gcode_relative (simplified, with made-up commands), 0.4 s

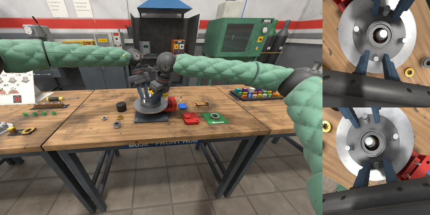R 718 -42 109, 22 21 -95, 70 -71 1, 30. L 787 25 108, -22 -22 -95, -70 71 0, 31. Base. Head -6 31. Camera 153 -10 410, 85 -9 -53, -10 -99 0

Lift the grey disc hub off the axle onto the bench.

T1 G91 G1 X0.1 Y0.1 Z1.2 A0.0 B0.0 C0.0 S0.0
T2 G91 G1 X0.5 Y-0.5 Z1.4 A0.0 B0.0 C0.0 S0.0
